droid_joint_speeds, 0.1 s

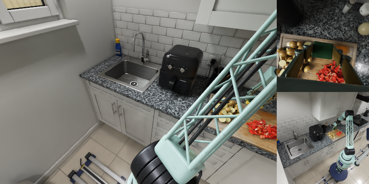R joints 117 38 102 15 28 -40, -318 -778 1028, 0 -26 -97, -100 -1 0, 79. Torso joints 166. Base. Camera 25 138 1605, 40 -65 -65, -85 -53 0

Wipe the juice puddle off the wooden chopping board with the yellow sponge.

[0.08, 0.09, 0.04, 0.10, -0.11, -0.18, 0.56, 0.000, 0.000, 0.000, 0.00]
